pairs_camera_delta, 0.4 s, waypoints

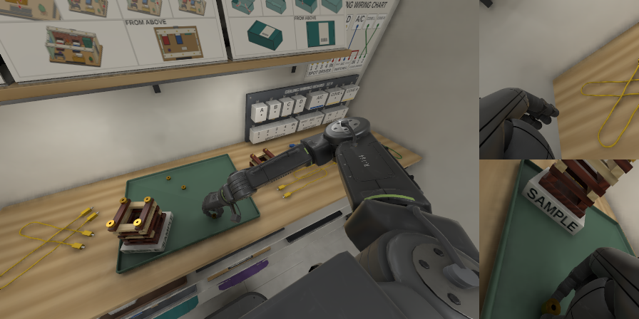R -92 199 571, 0 72 70, -99 -9 9, 6, tips 13 26 104, 13 52 105, 6 37 54, -8 34 49, -18 34 45. L -618 244 257, 0 72 70, 64 54 -55, 81, tips 13 10 103, 18 -89 104, 3 -90 105, -11 -90 102, -24 -88 86. Base. Head -25 44. Camera 558, 0 -72 -69

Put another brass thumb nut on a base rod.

R: position x=+23 y=-52 z=-3 rotation rx=+0.0 ry=-0.2 rz=-0.3 grip=-6 thumb thumb_x=+0 thumb_y=+6 thumb_z=-1 index index_x=+1 index_y=-5 index_z=-2 middle middle_x=+0 middle_y=+0 middle_z=+0 ring ring_x=+0 ring_y=+0 ring_z=+0 little little_x=+0 little_y=+0 little_z=+0 | L: position x=+0 y=+0 z=+0 rotation rx=-0.2 ry=+0.3 rz=+0.2 thumb thumb_x=+0 thumb_y=+0 thumb_z=+0 | base forward=+0 left=+0 turn_left=+0.0
